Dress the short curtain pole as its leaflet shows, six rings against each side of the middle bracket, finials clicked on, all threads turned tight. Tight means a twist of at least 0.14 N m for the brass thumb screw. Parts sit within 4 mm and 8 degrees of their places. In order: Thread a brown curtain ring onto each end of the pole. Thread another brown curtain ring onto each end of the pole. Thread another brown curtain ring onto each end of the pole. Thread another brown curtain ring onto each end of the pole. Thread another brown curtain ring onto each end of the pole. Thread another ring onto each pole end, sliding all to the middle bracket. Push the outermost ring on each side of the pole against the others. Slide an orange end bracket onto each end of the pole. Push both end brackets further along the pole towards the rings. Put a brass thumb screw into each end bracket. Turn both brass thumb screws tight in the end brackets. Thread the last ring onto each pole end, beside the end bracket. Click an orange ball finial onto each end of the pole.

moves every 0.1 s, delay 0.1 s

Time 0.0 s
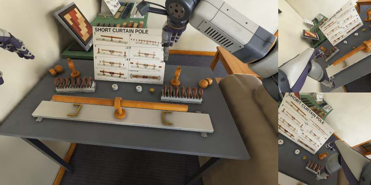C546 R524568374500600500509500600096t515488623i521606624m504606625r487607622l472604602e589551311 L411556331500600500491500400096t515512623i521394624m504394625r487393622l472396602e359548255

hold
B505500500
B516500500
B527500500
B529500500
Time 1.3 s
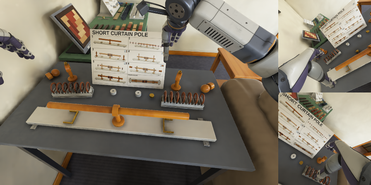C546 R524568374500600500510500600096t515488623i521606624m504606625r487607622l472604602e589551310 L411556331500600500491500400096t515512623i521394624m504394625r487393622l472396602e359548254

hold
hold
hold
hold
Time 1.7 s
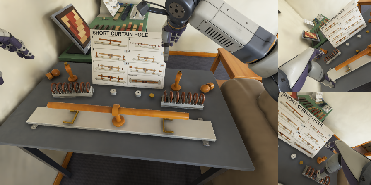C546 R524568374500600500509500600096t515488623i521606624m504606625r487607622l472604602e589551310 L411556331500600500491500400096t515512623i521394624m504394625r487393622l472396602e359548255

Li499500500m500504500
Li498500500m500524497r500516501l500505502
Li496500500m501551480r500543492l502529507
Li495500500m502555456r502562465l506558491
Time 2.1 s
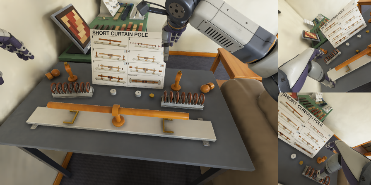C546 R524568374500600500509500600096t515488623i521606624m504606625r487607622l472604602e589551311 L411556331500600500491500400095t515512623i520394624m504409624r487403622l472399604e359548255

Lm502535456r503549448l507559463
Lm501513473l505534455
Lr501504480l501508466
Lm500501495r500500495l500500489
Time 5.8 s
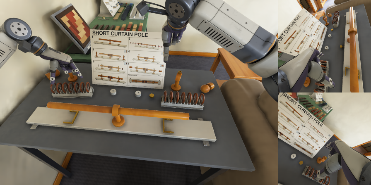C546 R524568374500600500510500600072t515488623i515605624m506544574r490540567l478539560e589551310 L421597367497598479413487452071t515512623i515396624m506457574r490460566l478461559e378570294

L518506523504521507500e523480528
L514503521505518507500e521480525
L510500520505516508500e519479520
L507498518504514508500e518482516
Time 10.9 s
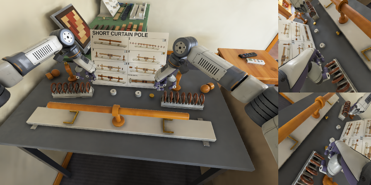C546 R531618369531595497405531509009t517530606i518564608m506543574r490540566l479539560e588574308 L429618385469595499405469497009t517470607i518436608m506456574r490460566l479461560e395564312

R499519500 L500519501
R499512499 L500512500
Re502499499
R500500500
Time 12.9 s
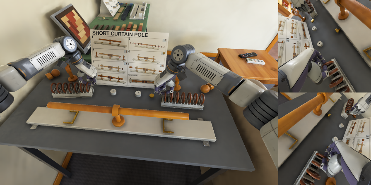C546 R531624368531595497405531509000t517536606i519554608m506543568r490540561l479539555e588576307 L429623385469595499405469497000t517465606i519446608m506456568r491460560l479461555e395566312

R500492500 L500491500m500500497r500499497l500499498e498491500
R500476500m500500497r500501498l500501498 L500474500e497486500
R502461499 L498458499e495481499
R504453496501500501500 L494452494500501499500m500499498r499499499l500499499e491480496
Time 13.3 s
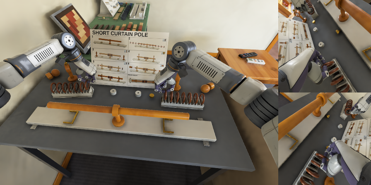C546 R531618368531595497405531509000t517536606i519554608m507544565r490540558l479540552e589574307 L429617385469595499405469496000t517465606i519447608m507456565r491459557l479460552e395563312

R511460488501500503500m500501498r500501499l500501499 L484461486500502498500e482485488
R520474477501500505500 L470477475500503495500
R530488466500500506500 L459491466499504493500r500499499l500499499
R536496460500500507500m500501500r499501499 L453497460499505492500
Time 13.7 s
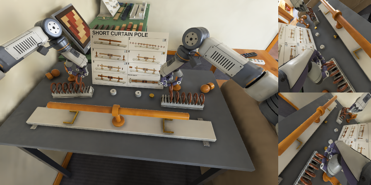C546 R536605363527596498404527509000t517536606i519554608m507544563r490541557l478541551e595569305 L422605378473596500404473499000t517465606i519447608m507455563r490458557l478459552e388558308

R538499457500500508500 L453499459499505492500
R540500456500500509500 L452500459499505492500
R536503455500500508500 L455502459499505493500
R531507453500500507500e540502449 L458505456499504493500
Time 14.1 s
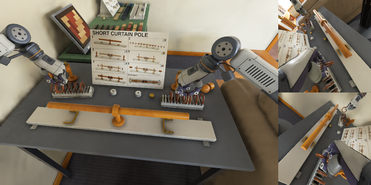C546 R550604347516599500402516509000t517536606i519554608m507545563r490542556l478541551e614573290 L404604363483599501402483506000t517465606i519447608m507455563r490458556l478458551e373559291

R520512455499500505500 L467511456499503495500
R509515460499500503500 L479515459
R502514472 L491515469500501499500
R500509486 L498509484
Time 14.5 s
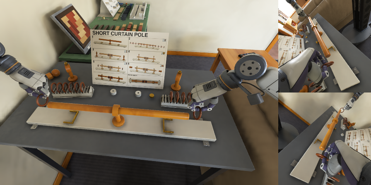C546 R557609329511599500401511509000t517536606i519554608m507545563r490542556l478541551e628574271 L393609346489599501401489510000t517465606i519447608m507455563r490458556l478458551e363558272

L500503496
hold
hold
hold
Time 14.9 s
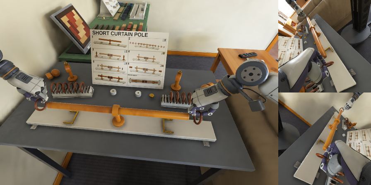C546 R557610328511599499401511509000t517536606i519554608m507545563r490542556l478541551e628574269 L393610344489599501401489510000t517465606i519447608m507455563r490458556l478458551e363558270

hold
hold
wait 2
R489499501 L511500499
R478499502 L522500498
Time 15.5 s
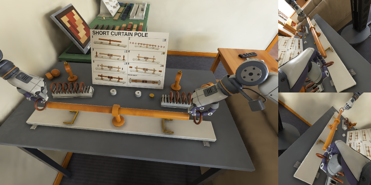C546 R557610328511599499401511509000t517536606i519554608m507545563r490542556l478541551e628574270 L393610344489599501401489510000t517465606i519447608m507455563r490458556l478458551e363558270

R471499503 L529500497
R471500503 L528500497
R474501503 L525500497
R479501502t501504498i501496498 L521500498t501496498i501504497e501498504
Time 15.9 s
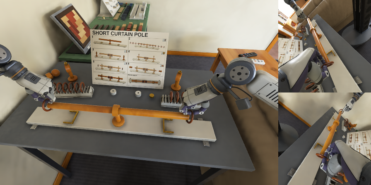C546 R546610329511599499401511509000t517536606i519554608m507545563r490542556l478541551e623577278 L404610343489599501401489510000t517465606i519447608m507455563r490458556l478458551e363558272

R488500501t500501499i500499499 L513500499t500499499i500502499
R495500500t500499500i500501500 Lt500501500i500499500
Rt500496501i500503500 Lt500503500i500497500
Rt500495501i499505499 Lt500505500i500495500
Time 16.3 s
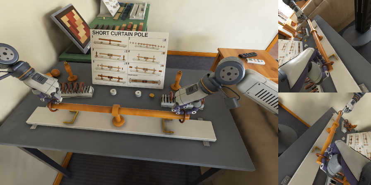C546 R542610330511599499401511509000t517535606i519555608m507545563r490542556l478541551e621578280 L408610343489599501401489510000t517465606i519446608m507455563r490458556l478458551e363557272

Rt500492501i499510500m500499505r500500503l500499501 Lt500508500i499489499m500501505r500500503l501502502
Rt500497500i499507500m500499506r500499504l501498505 Lt500504501i499492500m500502507r500501504l501503504
Rm500500506r500498507l500499504 Lt500500501m500502508r500502507l500501504
Rt500502500m500500506l500499503 Lm500500506r500500504l500501503
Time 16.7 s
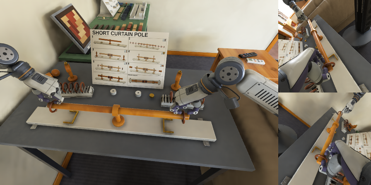C546 R542610330511599499401511509011t517528607i518564608m507544568r490541560l478540554e621578280 L408610343489599501401489510011t517472606i518436608m507457568r490458559l479460554e363557272

Rm500499505r500499505l500500502 Lm500499504r500500504
Rr500500502 Lr500500502l500500502
Rr500500502l501500502 Lr500500502l500500502
Rm500500501 Lm500500501r500500502
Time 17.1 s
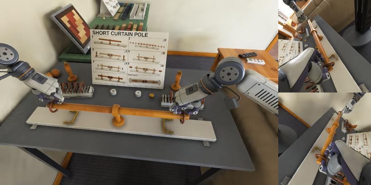C546 R542610330511599499401511509009t517530607i518564608m507543573r490540565l478540557e621578280 L408610343489599501401489510009t517470607i518436608m507456573r490459564l478460556e363557272

Rl500500502 Ll500500502
Rl500500502 Lr500501501
R500499501 Lr500501501
R500490501 L501490501l501500501
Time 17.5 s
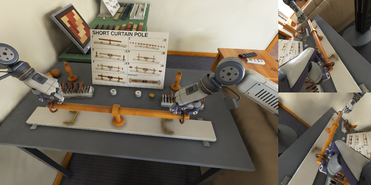C546 R542610330511599499401511509009t517530607i518564608m507543574r490540566l478539559e621578280 L408610343489599501401489510009t517470607i518436608m507457574r490459565l478460558e363557272

R500479502 L501478503
R499478509500500499500 L505477512500499502500
R498487520500500497500 L509488524500497504500
R496499535499500494500e480493527 L514501540500496506500
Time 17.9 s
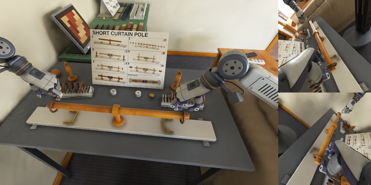C546 R542604331511599499401511509009t517530607i518564608m507543574r490540566l478539559e620576282 L409604344489599501401489509009t517470607i518436608m507457574r490460566l479461559e364557274

R495507547499500493500e473494532 L517508551500495507500
R494510554499500492500e466493536 L520511557500495508500
R494511555500500491500e463493535 L521510558500495508500
R494512554500500491500 L521511557501495509500
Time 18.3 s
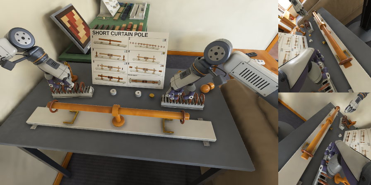C546 R540605346519598498402519509009t517530607i518564608m507543574r490540566l478539559e611573293 L414606361480598500402480503009t517470607i518436608m507457574r490460566l479461559e373559290

R495515551500500491500 L520513555501495509500
R496520539500500494500 L515519542501496507500
R497524524501500496500 L509524526501498504500e525504521
R499519509 L503521510
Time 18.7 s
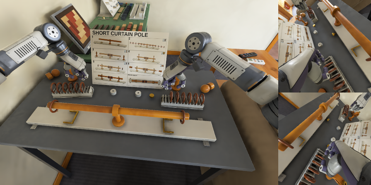C546 R539612366530595496405530509009t517530607i518564608m507543574r490540566l478539559e594572305 L422612383470595498405470497009t517470607i518435608m507457574r490460566l479461559e391561309

R500509502 L501510503
hold
hold
hold
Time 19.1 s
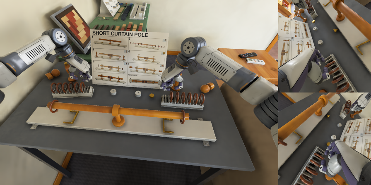C546 R539616368531595497405531509009t517530607i518564608m507543574r490540566l478539559e594573305 L422616385469595499405469497009t517470607i518435608m507457574r490460566l479461559e392562311

hold
hold
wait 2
R499508500 L500508500
R499516500 L500516500
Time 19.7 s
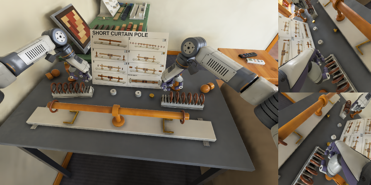C546 R539616368531595498405531509009t517530607i518564608m507543574r490540566l478539559e594573305 L422616384469595499405469497009t517470607i518435608m507457574r490460566l479461559e392562310

R499521500 L500521500
R499518501 L500518500
R500512500 L500511500
hold
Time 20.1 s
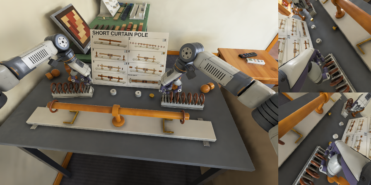C546 R538622368531595497405531509009t517530607i518564608m507543574r490540566l478539559e593576305 L422622384469595499405469497009t517470607i518435608m507457574r490460566l479461559e393565310

R500500500500501500500
Rt500505500i500495500 Lt500495500i500505500
R500500500
Li500505500
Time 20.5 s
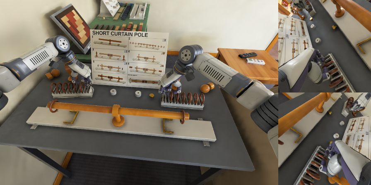C546 R538623368531595497405531510008t517531607i518563608m507543574r490540566l478539559e593576305 L422623384469595499405469497008t517469607i518436608m507457574r490460566l479461559e393565310

Ri501495500 Li501505500
Ri501495500 Li501505500
Rt500501500i501495500 Lt501499500i501505500
Rt500502500i500495500 Lt500498499i500505499
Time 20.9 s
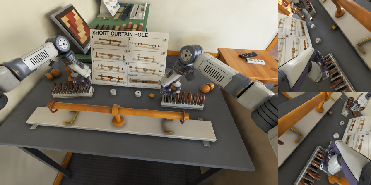C546 R538623368531595497405531510000t517535607i519557608m507543574r490540566l478539559e593576304 L422623384469595499405469497000t517465607i519443608m507457574r490460566l479461559e393565310

Rt500500499i500499499 Lt500500499i500501499
Rt501503497i501497497m500500498r500501498l501500498 Lt500498498i500503498m500500498r500500498l500500499
Rt501505496i501496496m500500497r500500497 Lt501495497i501505497m500500497r500500497l500500497
Rm500500497l501500497 Li501505497m500500497
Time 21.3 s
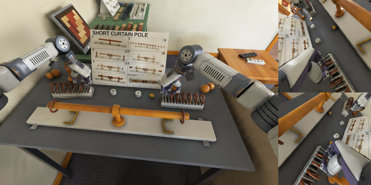C546 R538623368531595497405531510000t517535606i519555608m507543574r490540565l478539559e593576304 L422623384469595499405469497000t517465606i519445608m507457574r490460566l479461559e393565310

Rt500505498i500495498m500500497r500500497 Lt501493497i501506497m500500497r500500497
Rm500500497r500500497l501500498 Lm500500497r500500497l501499498
Rm500500497l501500498 Lm500500497l501499498
Rt501506498i501495498m500500497r500500497l500500498 Lm500500497r500500497l501499498
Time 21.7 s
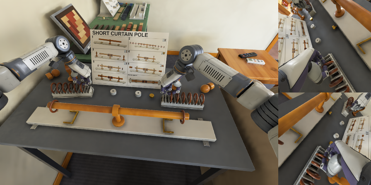C546 R538623368531595497405531510000t517536605i519554607m507544570r490540562l479539556e593576304 L422623384469595499405469497000t518464606i519446608m507456570r490460562l479460556e393565310

Lm500500497l500500498
R500492500m500500497r500501497l500500498 L500492500m500500497r500500497l500500498
R500478500 L500476500
R500463499i501494497m500500497r500501498l500501498 L499461499m500500497r500499498l500499498
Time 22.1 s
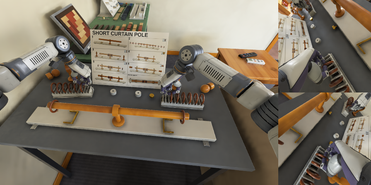C546 R538623368531595497405531510000t518536606i519554608m507544566r490540559l479540554e593576304 L422623384469595499405469497000t517464606i519446608m507456566r491460559l479460553e393565310

R502455497500500501500e506477503 L496453496
R507459489500500502500e514482497 L488460488500501498500
R515472479500500504500m500501499r500501499l500501499 L478473477500503495500m500499499r499499499
R522487467500500506500 L468489466499504493500e465497468
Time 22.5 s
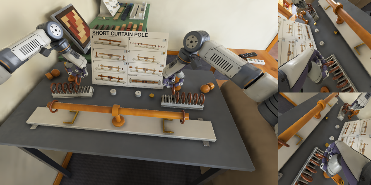C546 R540606365529596498405529510000t518536606i519554608m507544563r490541557l478541552e599569303 L419606382471596499404471498000t517464606i519446608m507456563r491459557l479459551e387559306

R527495460500500508500 L462496460499505492500e462498461
R530498456500500509500r499502499 L460499457499505492500r500498499
R531499455500500509500 L460500457499505491500
R528503453500500509500 L462502456499505492500
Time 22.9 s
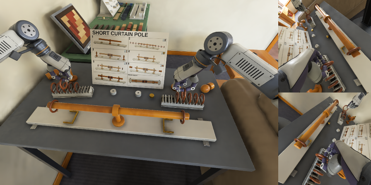C546 R548604353521598498403521510000t518536606i519554608m507545563r490542556l478541551e611572293 L408604369479598501402479503000t517464606i519446608m507455562r490458556l478458551e376558295

R522508452500500507500 L466507454499505493500
R513513455500500505500 L475511455499503495500
R505515462 L484515460
R500513474 L493514472
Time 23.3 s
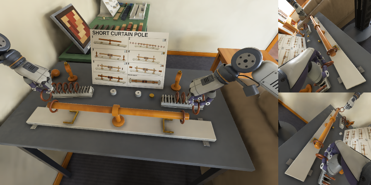C546 R557606335511599499401511510000t518536606i519554608m507545563r489543556l478541551e625574275 L395606352488599501401488509000t517464606i519446608m507455562r490457556l478458551e366558278

R499508488 L498509486
hold
hold
R500500500
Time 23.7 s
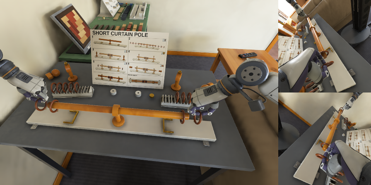C546 R557610328511599499401511510000t518536606i519554608m507545563r489543556l478541551e628575270 L393610344489599501401489509000t517464606i519446608m507455562r490457556l478458551e363557271

hold
hold
hold
hold
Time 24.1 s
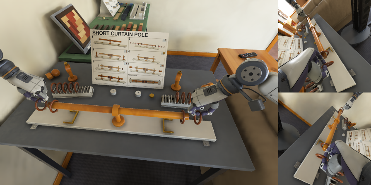C546 R557610328511599499401511510000t518536606i519554608m507545563r489543556l478541551e628575270 L393610344489599500401489509000t517464606i519446608m507455562r490457556l478458551e363557271

hold
R490500501 L510500499
R479500503e492501514 L521500498
R471500503 L529500498
R471500504 L529500498500501499500
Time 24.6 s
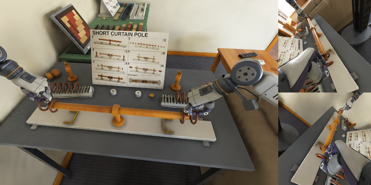C546 R550610329511599499401511510000t518536606i519554608m507545563r489543556l478541551e626576274 L400610344489599500401489509000t517464606i519446608m507455562r490457556l478458551e363558271

R474501503 L526501497
R479501502t500504498i501496497 L521501497t500496498i501505497
R488501501t500501499i500498499 L513501498t500499499i500502499
Rt500499500i500501500 Lt500501500i500499500
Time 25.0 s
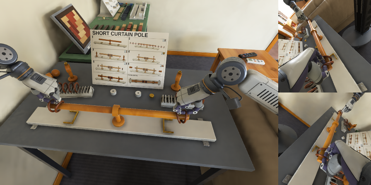C546 R542610330511599499401511510000t517536606i519554607m507545563r489543556l478541551e622577279 L408610343490599501401490510000t517464606i519446608m507455562r490457556l478458551e363558272

R499500501t500497500i499503500 L501500500t500503500i499497500
Rt500495501i499505500 Lt500505500i499495500
Rt500492501i499510500m500499505r500498504l500499501 Lt500508502i499490500m500501505r500502504l500501502
Rt500496500i499508500m500498507r500499503l501498505 Lt500504500i499492500m500501506r500501503l500502505
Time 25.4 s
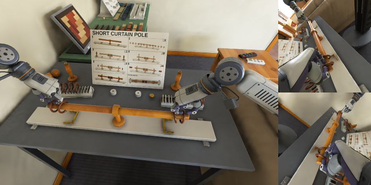C546 R542610330511599499401511510007t517530607i518560608m507544564r490543556l478541551e621578280 L408610343490599501401490510007t517470606i518441608m507456563r490457557l478459552e364558273

Rt500500499i499504500m500498507r500498507l501499504 Lt501500500m499499507r500502507l500501504
Rm499500506r500500504l501499503 Li500499500m499500506r500500504
Rt500501500m499501504l500500502 Lt500499500m500500505r500500504l500500502
Rm500501503r500500502 Lm500501504r500500502
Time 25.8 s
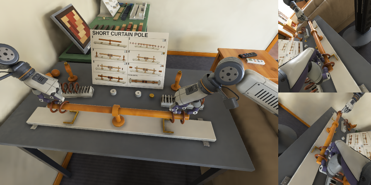C546 R542610330511599499401511510009t517530606i518564608m506543572r490541562l478540556e621578280 L408610343490599501401490510010t518470606i518435608m506456571r490459562l478460556e364559273

Rl500500502 Lm500500502r500500502l500500502
Rr500500502 Lr500500502
Rm500500501r500500502l501500502 Lr500500502l501500502
Lr500501501
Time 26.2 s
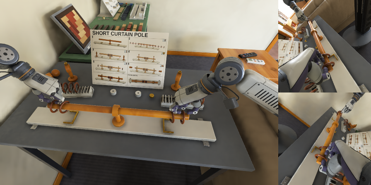C546 R542610330511599499401511510009t517530606i518564608m507543574r490541564l478539558e621578280 L408610343490599501401490510010t517471607i518436608m506456574r490459565l478460558e364558273

R500499500r500499501 L500499500r500501501
R500490500r500499501l500500501 L500490501l500501501
R500479502 L500478503500499501500
R501478509500500499500 L502478512500498502500
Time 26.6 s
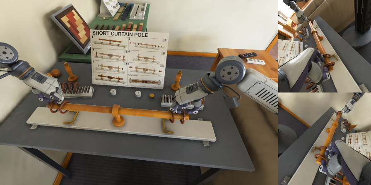C546 R542607330511599499401511510009t517530606i518564608m507543574r490540566l478539559e621576280 L408607343490599501401490510010t517471607i518436608m506456574r490460566l479461560e364558273

R502487518499500497500 L504487523500498504500e509499522
R503499533499500495500 L507500538500497505500e516502534
R504507546499500493500 L508507551500496507500e524503545
R505511553499500492500 L510511557500495508500
